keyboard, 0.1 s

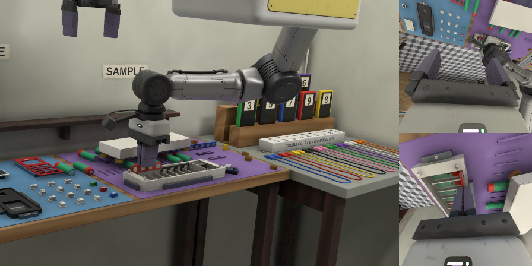R -91 361 1253, 0 100 0, -67 0 74, 2. L -224 73 1202, 0 100 0, 68 0 73, 94. Base. Camera 405, 2 22 98, 100 -9 0

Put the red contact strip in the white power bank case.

R> f2 w1 x2
